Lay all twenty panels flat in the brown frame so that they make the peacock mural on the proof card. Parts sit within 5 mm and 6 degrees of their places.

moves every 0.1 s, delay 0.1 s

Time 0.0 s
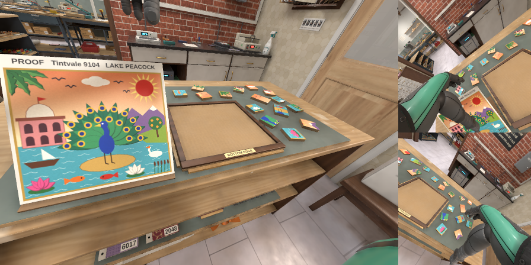C540 R595485314501600499466501594096t515488623i521606624m504606625r487607622l472604602e618497235 L484501309500600500533500406096t515512623i521394624m504394625r487393622l472396602e426486242

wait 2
Li501500500r500511501l500502501
Li502500500m501500500r500542494l502524507
Li502500500m502500500r502564467l506554496
Lr503552448l507562468
Lr502523455l504538454
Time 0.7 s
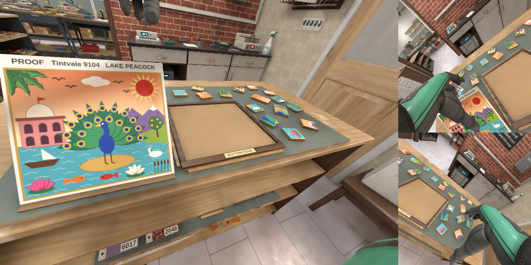C540 R595485314501600499466501594096t515488623i521606624m504606625r487607622l472604602e618497235 L484501309500600500533500406096t515512623i523395624m505394625r488449604l476436606e426486242

Li501500500r501503475l502512463
Ll500499483
Lr500500498
Lr500500498
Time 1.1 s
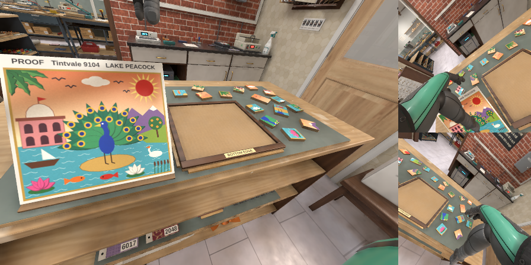C540 R595485314501600499466501594096t515488623i521606624m504606625r487607622l472604602e618497235 L484501309500600500533500406096t515512623i524395624m506394625r490460567l478461561e426486242

Ri501500500r500489501l500498501 Lr500500499
Ri502500500m501500500r500458494l502476507 Ll501500499
Rm502500500r502436467l506446496
Rm502500500r503448447l507438468
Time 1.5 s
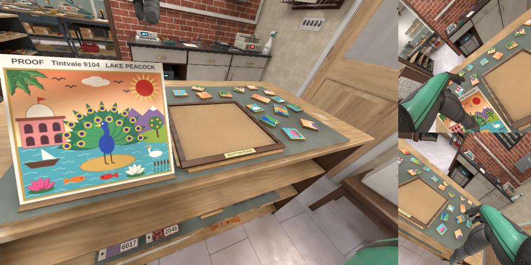C540 R595485314501600499466501594096t515488623i523605624m505606625r488564614l474578609e618497235 L484501309500600500533500406096t515512623i524395624m506394625r490460566l479461560e426486242

Ri501500500r502475456l504462454
Rr501496479l502488462
Rr500500495l500500484
Rr500501495l501500494
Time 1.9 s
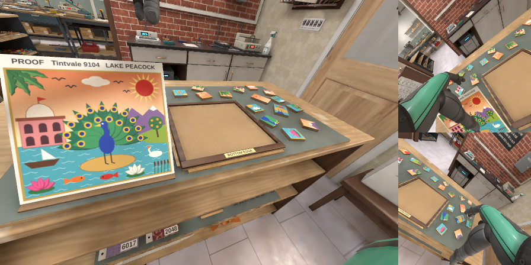C540 R595485314501600499466501594096t515488623i524605624m506606625r490539571l479539562e618497235 L484501309500600500533500406096t515512623i524395624m506394625r490460566l479461560e426486242

R500496499e502501503 L500496499e500502504
R501489497e506498507 L501488497501500500500e501503510
R502481496501500500500e509491507 L502480497e502499512
R502474496e508483505 L502473497e505494510
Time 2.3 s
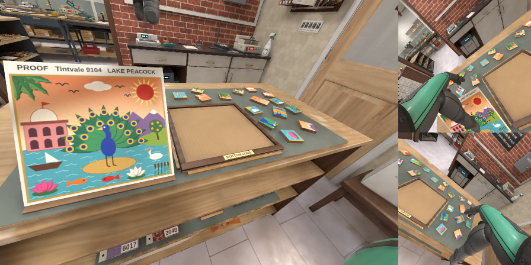C539 R595486315501600500466500594096t515488623i524605624m506606625r490540567l479539559e619500240 L484501311500600501534501406096t515512623i524395624m506394625r490460566l479461560e426491247

R501471497e504476504 L501471497500500501500e508491508
R500475499e503477502 L500476499e507490506
R499479501e504478501 L499480501e505490503
R499481502e504479500 L499482502e505490502
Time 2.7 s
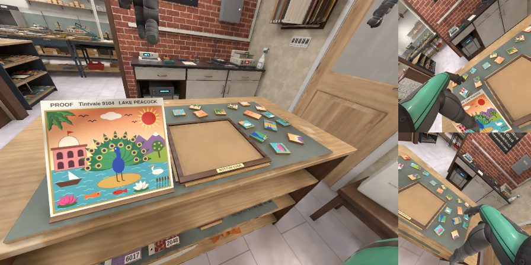C535 R592488322501600500465500594096t515488623i524605624m506606625r490540567l479539559e618503248 L481504317499600501534502406096t515512623i524395624m506394625r490460566l479461560e427500256

R499481502e503478500 L499481501e506490502
R499481502e503479500 L500482501e507493503
R499484502e504481500 L500485502e507495504
R499491503499500500500e506487502 L499493503499500499500e504499504
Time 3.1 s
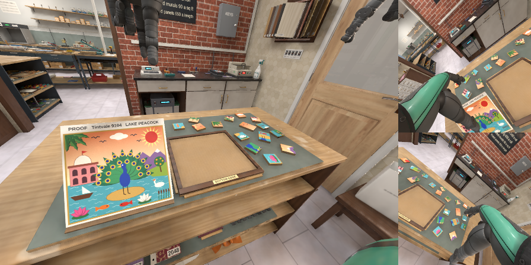C533 R589492328501600500465500594096t515488623i524605624m506606625r490540567l479539559e617506254 L478508323499600501535501406096t515512623i524395624m506394625r490460566l479461560e427509262

R499499503e504496503 L499500502e502503504
R499501502
hold
hold
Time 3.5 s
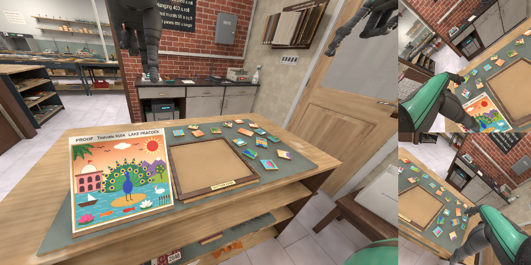C532 R588496331501600499465501594096t515488623i524605624m506606625r490540567l479539559e618509257 L477512325500600500535500406096t515512623i524395624m506394625r490460566l479461560e427513265

hold
B501499497
B506496486
B514491468
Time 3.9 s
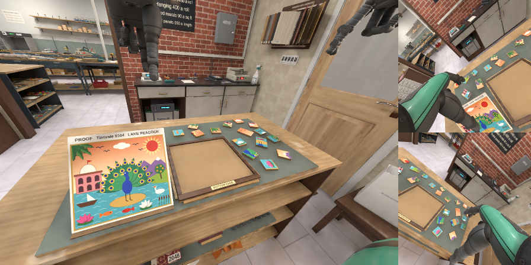C532 R588495331501600500465501594096t515488623i524605624m506606625r490540567l479539559e618509258 L477511325500600501535500406096t515512623i524395624m506394625r490460566l479461560e427513266

B522485451
B527481440
B528480437
B526482441
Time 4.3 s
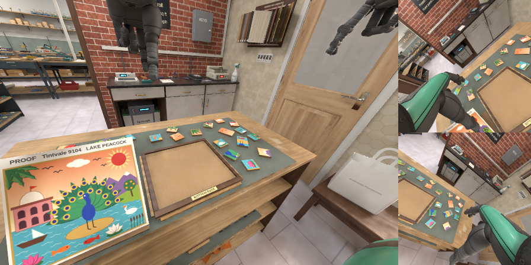C532 R588495331501600499465501594096t515488623i524605624m506606625r490540567l479539559e616509257 L477511325500600500535500406096t515512623i524395624m506394625r490460566l479461560e425513261

B521486451
B514491467
B505496485
hold
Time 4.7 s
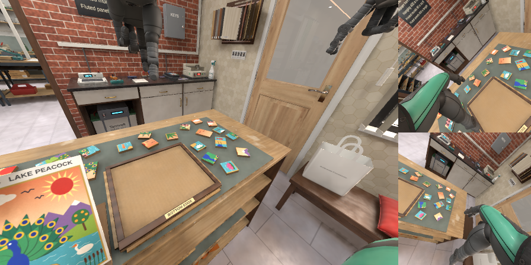C532 R588496331501600499465501594096t515488623i524605624m506606625r490540567l479539559e617508256 L477511325500600500535500406096t515512623i524395624m506394625r490460566l479461560e426513263

hold
hold
hold
hold
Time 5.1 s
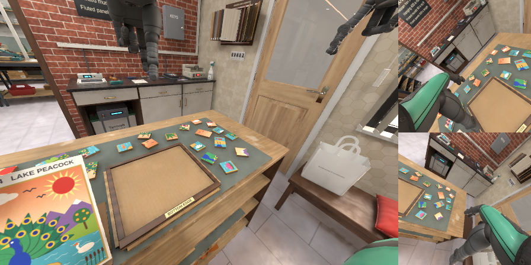C532 R588495331501600500465501594096t515488623i524605624m506606625r490540567l479539559e618509257 L477511325500600500535500406096t515512623i524395624m506394625r490460566l479461560e427513265

R501501501
R502504501500498500500
R505513503499496500500e504508502
R509524508497493500500e505512503
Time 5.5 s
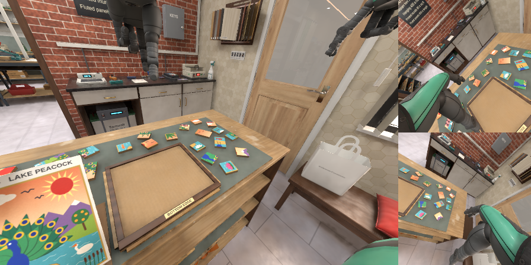C532 R589497332501600499463501593096t515488623i524605624m506606625r490540567l479539559e618509257 L477511325500600500535500406096t515512623i524395624m506394625r490460566l479461560e427513265

R511535512496490500500e507519506
R510545515496486501500e508526509
R505553517496482501500e507530512
R498561519495478501500e505534515
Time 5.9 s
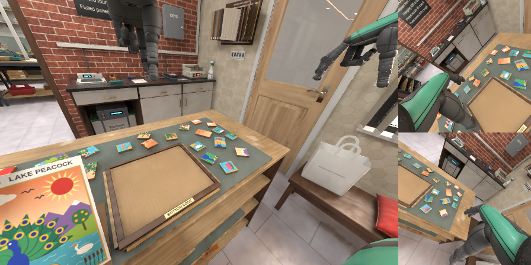C532 R593516337501600493444506583096t515488623i524605624m506606625r490540567l479539559e621521261 L477511325500600500535500406096t515512623i524395624m506394625r490460566l479461560e427513265

R488566519496475501500e502534520
R476568518497471501500
R465568516499468502500
R455565514500466503500e491535527
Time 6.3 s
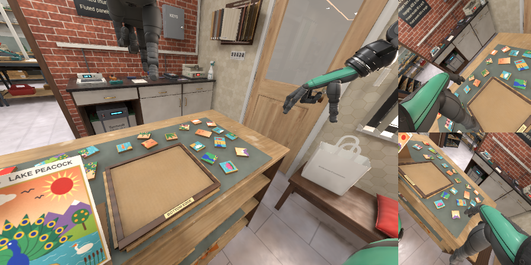C532 R586542344502599489419509558096t515488623i524605624m506606625r490540567l479539559e622532267 L477511325500600500535500406096t515512623i524395624m506394625r490460566l479461560e427513265

R447559510501466503500e486533530
R441552505503466503500e483527529
R441545500504467503500e481520528
R443539496504469503500e480516526
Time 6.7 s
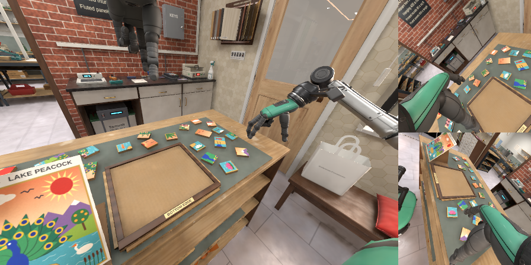C532 R560568348503600493400504505096t515488623i524605624m506606625r490540567l479539559e614547282 L477511325500600500535500406096t515512623i524395624m506394625r490460566l479461560e427513265

R449530494504472503500e481511522
R457524492504476503500e483507519
R466517493503482502500e487506513
R476512494502488502500e490504510
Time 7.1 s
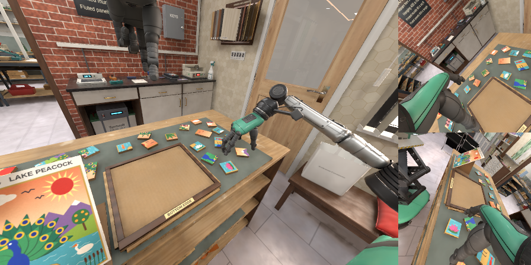C532 R543579346502600499404501472096t515488623i524605624m506606625r490540567l479539559e608551289 L477511325500600500535500406096t515512623i524395624m506394625r490460566l479461560e427513265

R487506496501493501500e495502505
hold
hold
hold
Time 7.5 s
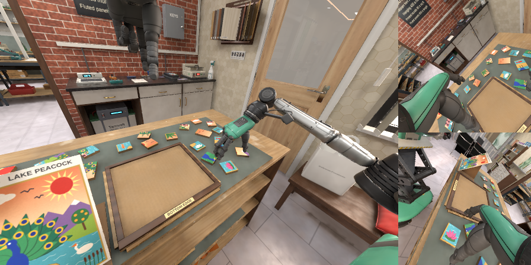C532 R538581345501600500407501463096t515488623i524605624m506606625r490540567l479539559e605552292 L477511325500600500535500406096t515512623i524395624m506394625r490460566l479461560e427513265

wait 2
R500501500i500498501 L499500500i500501500
R500505500t500506501i500491501m500494500 L494504498500504500500t500499500m500501500e490501497
R500510500t500511501i500486501m500488500 L487510497500509500500e475502490
R500518499t500511501m500488500 L475519495500517500500e457507481
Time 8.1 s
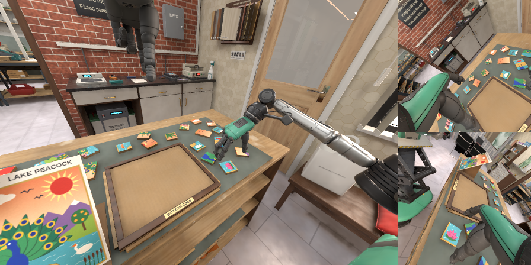C532 R538583345501600500407500463090t515493624i524596626m506601625r490540567l479539559e605552291 L475513324500600500529500404096t515511623i524396624m506394625r490460566l479461560e422514263

R499523499t500506500i500497500m500495500 L464528493500524500500e445515473
R499521499t500505500i500499500m500495500 L455535491499530499500t501500500e442529469
R499514500t500504501i500498500m500498500r500500499 L452539490499534499500t500500501
R500507500t500503500i500499500 L450540490500535499500
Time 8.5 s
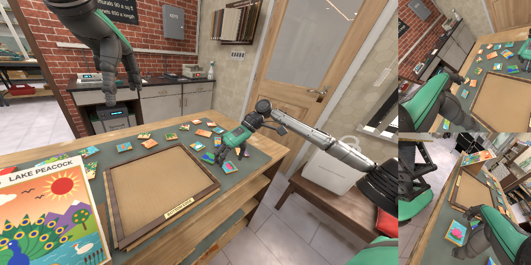C532 R538591344501600500407500463075t515502624i524591626m506592625r490540566l479539559e607554290 L458527321500600500488500401096t516511623i524396624m506395625r490460566l479461560e399525251

Rt500503500m500499500 L450539489500534500500
Rt500507500i500499500m500497500r500501498l500501499 L450540489499534500500
Rt500501500i500499500m500499500r500501500l500500501 L451540490499535500500
Rt500498500l500500501 L450540490500535500500
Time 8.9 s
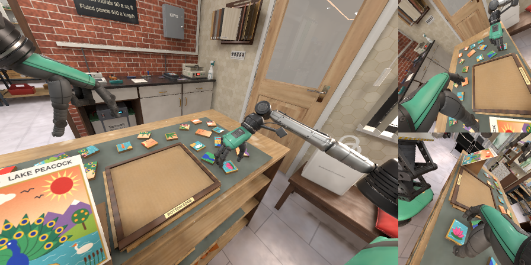C532 R538592344500600500407500464068t515507625i524590626m506591625r490540565l479539559e607554290 L437544317500600500441500419096t515511623i524396624m506395625r490460566l479461560e387542238

Rr500500501 L450540490500535500500
L450540490500535500500
L451540490500535500500e500512497
L451540490500535501500e503508504
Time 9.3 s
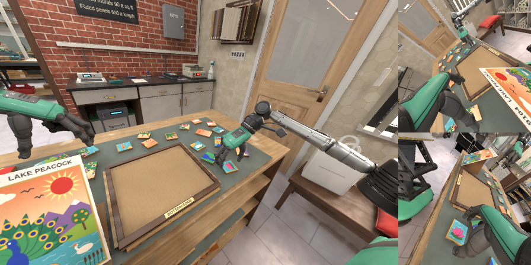C532 R538592344501600500407500464072t515503625i524590626m506591625r490540566l479539560e607554290 L415561313501600500409500458096t515511623i524396624m506395625r490460566l479461560e385550232

L451540490500535501500e506505510
L452541490500535501500e508503516
L453540490500535501500e509496519
L456539491499532501500e510491521
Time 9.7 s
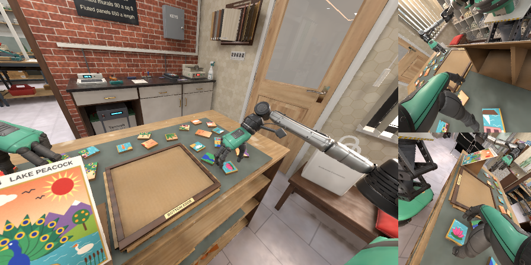C532 R538592345501600500407500464072t515503625i524590626m506591625r490540566l479539560e606554290 L397577310501600500400501501096t515511623i524396624m506395625r490460566l479461560e386552235

L462534493500527501500e510484520
L475526495500518502500e508488514
L487517497500509502500
L496510499
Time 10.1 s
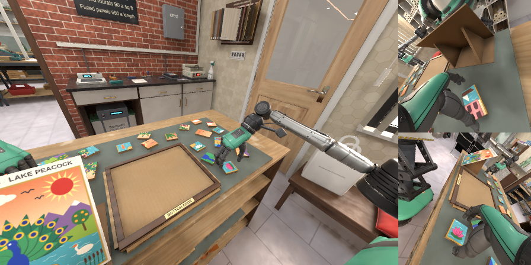C532 R538592345501600500407500463072t515503625i524590626m506591625r490540566l479539560e606554290 L383591307500600500406500535096t515511623i524396624m506395625r490460566l479461560e391548243

L499503500500501501500
hold
hold
hold
hold
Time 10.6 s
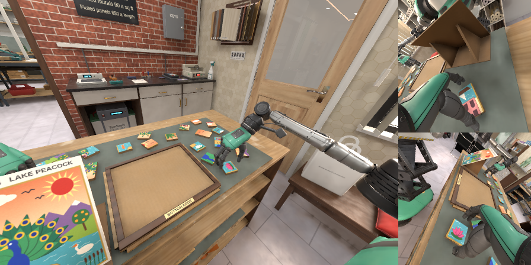C532 R538592345501600500407500463072t515503625i524590626m506591625r490540566l479539560e606554290 L383592307500600500406500535096t515511623i524396624m506395625r490460566l479461560e391548244

R500499499 L500499500
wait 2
L501499500
hold
R500501500t500502500i500498500m500498500
R501506499501499500500t500503500i500499500l500500499
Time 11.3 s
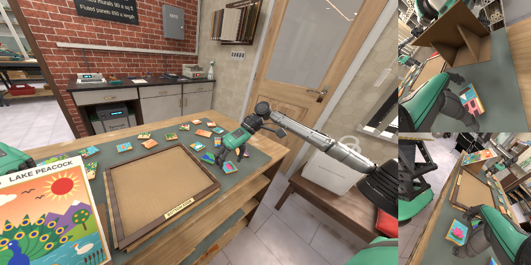C532 R538592344501600500407500464072t515503625i524590626m506591625r490540566l479539560e606554290 L383592307500600500406500535096t515511623i524396624m506395625r490460566l479461560e391548244

R501512499t500501500
R501513499t500503500i500499500m500498500
R501511500t500499500m500499500
R500508500l500500501
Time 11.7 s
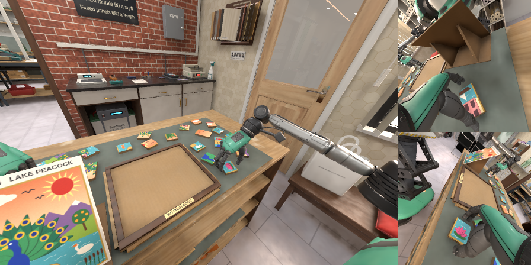C532 R538596344501600501407501463069t515505625i524589626m506589625r490540566l478539559e607555290 L383592307500600500406500535096t515511623i524396624m506395625r490460566l479461560e391548244

R500505500t500499500
hold
R500502500i500501500m500501500
Rl501500500
hold
Rt500502500i500498500m500498501
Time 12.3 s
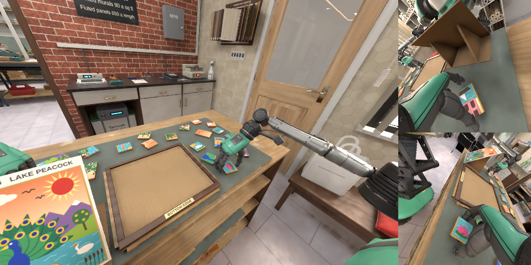C532 R538598345500600501407500463068t515505625i524588626m506588625r490540566l479539560e607555290 L383592307500600500406500535096t515511623i524396624m506395625r490460566l479461560e391548244

R500500500500499498500t500507500i500492500m500492501
R500499500t500511500i500489500m500488500
Rt500511500i500489500m500488500
Rt500502500i500499500m500499500
R501499499t500505499i500499499m500500499r500500498l500500498
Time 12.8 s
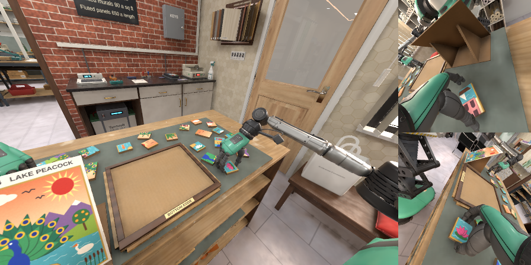C532 R538598344501600501408502462052t515512625i524580626m506580626r490540566l479539560e607555290 L383592307500600500406500535096t515511623i524396624m506395625r490460566l479461560e391548244

R501498499t500507499i500498499m500499499r500500497
R500493500t500508499i500495499m500496499l501500497
R497486498499501500500m500495500r500500497
R486481491499507500500t501507500i499494500r500500497l501501497
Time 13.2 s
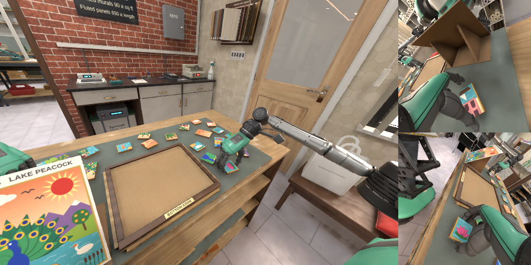C532 R538597344502600501408502462052t515514624i524580625m506581625r490540564l479539558e607555290 L383592307500600500406500535096t515511623i524396624m506395625r490460566l479461560e391548243

R473479483500514500500i499495500
R460484475501521500500m500496499r500500497l500500498
R452491469500525500500t501509499l500500498
R448496466500527501500r500501497l500500498
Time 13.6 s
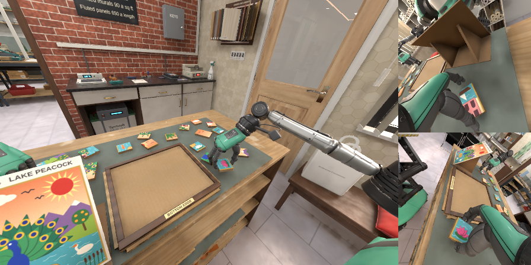C532 R525589336502600500401502485051t515513625i523579625m506579625r490540560l479540555e608553288 L383592307500600500406500535096t515511623i524396624m506395625r490460566l479461560e391548244

R446499465500528501500
R446500465500528501500e485505514
R446499465500528501500r499501499l500501499
R446499465500528501500
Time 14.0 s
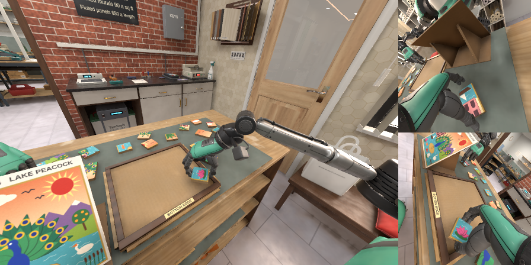C532 R503588322502600500403502525051t515513624i523579625m506580625r490541558l479540553e602556294 L383592307500600500406500535096t515511623i524396624m506395625r490460566l479461560e391548243

R446500465500528501500
R446500465500528501500
R448500466500528500500
R452501469501526500500
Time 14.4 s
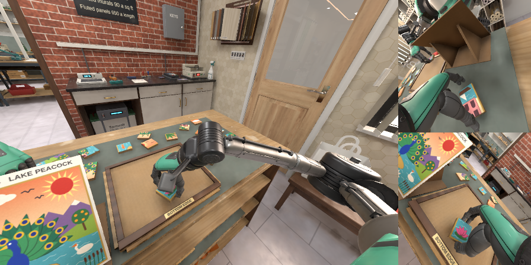C532 R483588309501600499418501557051t515513624i523579625m506580625r490542557l478541552e585561304 L383592307500600500406500535096t515511623i524396624m506395625r490460566l479461560e391548243

R459503473501522500500e431505511
R472506481500515501500e453503504
R485506490500508501500
R495505496
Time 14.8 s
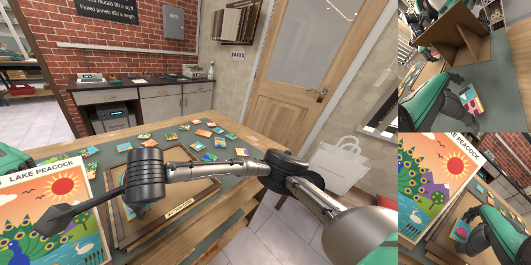C532 R465590298500600500441501580051t515513624i523579625m506580625r490542557l478541552e556565310 L383592307500600500406500535096t515511623i524396624m506395625r490460566l479461560e391548244

R499501499500501500500
hold
hold
R499500500
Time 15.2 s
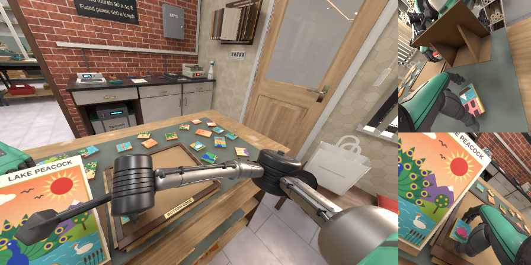C532 R464591297500600500442500581051t515513624i523579625m506580625r490542557l478541552e555565310 L383592307500600500406500535096t515511623i524396624m506395625r490460566l479461560e391548243

R499501500500499500500
R499505499
R500508499
R500508499
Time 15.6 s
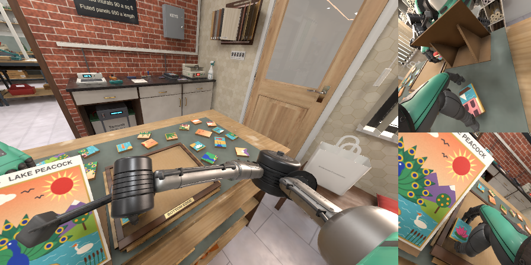C532 R464593297501600500441501581051t515513624i523579625m506580625r490542557l478541552e555566309 L383592307500600500406500535096t515511623i524396624m506395625r490460566l479461560e391548243

R499506499
hold
R499502499
hold
